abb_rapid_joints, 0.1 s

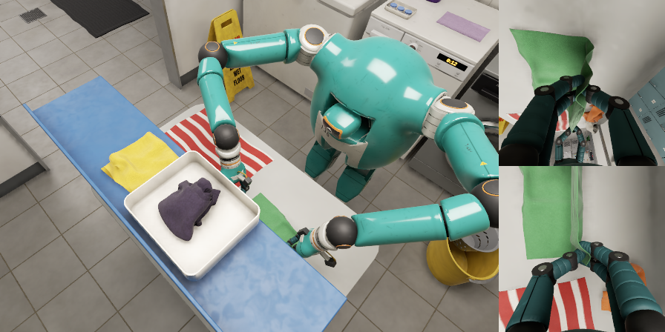R joints 91 58 -75 98 -89 59 -118, 538 -84 923, 19 37 -91, 98 -7 17, 0, tips 0 -3 143, 12 2 146, -12 1 145. L joints 117 61 -116 99 -63 36 48, 541 129 923, 19 -37 -91, 98 8 17, 0, tips 0 3 145, 12 -4 147, -12 -3 146. Torso joints 460. Base. Camera 846 239 1809, -41 -37 -83, -70 72 2
T_ROB_R: MoveAbsJ [91.3,57.9,-75.5,98.4,-88.5,58.6,-118.3], vmax, fine, tool0;
T_ROB_R: g_MoveTo 0.0;
T_ROB_R: Set_thumb [0.0,-2.6,142.8];
T_ROB_R: Set_index [11.5,2.4,145.9];
T_ROB_R: Set_middle [-11.5,1.5,145.2];
T_ROB_L: MoveAbsJ [117.4,61.5,-115.5,98.7,-63.0,36.2,47.5], vmax, fine, tool0;
T_ROB_L: g_MoveTo 0.0;
T_ROB_L: Set_thumb [0.0,3.3,145.3];
T_ROB_L: Set_index [11.5,-3.7,146.5];
T_ROB_L: Set_middle [-11.5,-2.6,146.3];
Set_torso [459.5];
Set_base [0.0,0.0,0.0];

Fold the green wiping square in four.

T_ROB_R: MoveAbsJ [90.6,59.7,-76.1,104.0,-93.1,56.7,-112.8], vmax, fine, tool0;
T_ROB_R: g_MoveTo 0.5;
T_ROB_R: Set_thumb [0.0,22.8,125.7];
T_ROB_R: Set_index [11.5,-20.9,131.7];
T_ROB_R: Set_middle [-11.5,-19.0,132.8];
T_ROB_L: MoveAbsJ [119.9,62.3,-119.2,103.6,-68.5,31.7,54.1], vmax, fine, tool0;
T_ROB_L: Set_thumb [0.0,-27.7,123.2];
T_ROB_L: Set_index [11.5,22.1,131.4];
T_ROB_L: Set_middle [-11.5,20.6,132.0];
Set_base [0.2,-0.1,0.0];
